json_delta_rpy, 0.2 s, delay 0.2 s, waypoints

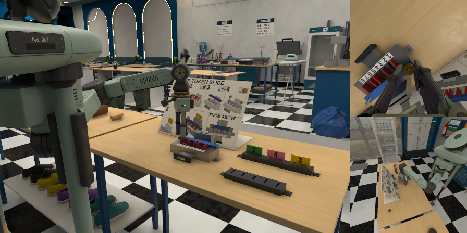R 632 -274 73, 0 0 -100, 92 40 0, 25. Base. Camera -380 -508 415, 94 24 -26, 24 -97 -3

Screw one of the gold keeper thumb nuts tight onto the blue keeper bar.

{"arm": {"position": {"x": 1.1, "y": 0.3, "z": 2.0}, "rotation": {"roll": 0.0, "pitch": 0.0, "yaw": -0.8}, "grip": 0.29}, "base": {"forward": 0.5, "left": -0.2, "turn_left": 0.0}}
